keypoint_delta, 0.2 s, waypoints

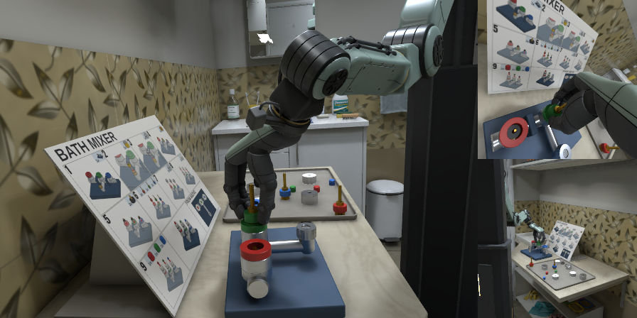R 10 219 536, 0 100 -1, -61 1 79, 24, tips 18 35 149, 30 79 150, 8 78 149, -14 52 68. Base. Camera 337, -2 23 97, 100 7 0

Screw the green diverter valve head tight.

R497499499487499510515499492t504510498i499495499m500497499r500500500 B500500500
